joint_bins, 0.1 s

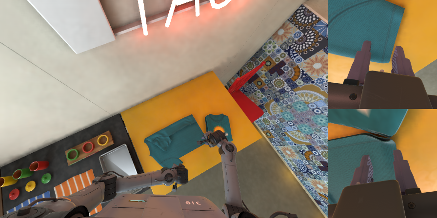R joints -20 6 9 96 -36 -74 90, 283 -300 854, -1 0 -100, -88 -48 0, 34. L joints 1 6 -83 84 -6 -78 59, 85 -93 850, 0 0 -100, -50 -87 0, 35. Torso joints 662. Base. Camera 212 2 1767, 31 1 -95, 3 -100 0

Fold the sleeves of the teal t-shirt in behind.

129 130 125 124 131 132 128 92 128 127 127 124 129 131 128 94 128 128 128 128
